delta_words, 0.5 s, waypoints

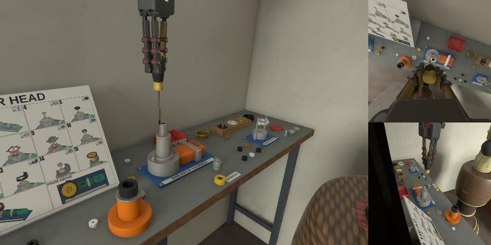R -68 76 621, 0 100 0, 46 0 89, 31. Camera 411, 1 36 93, 100 -3 0

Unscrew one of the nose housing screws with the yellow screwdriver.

R left 7 down 54 near 10 cw 65 close 9
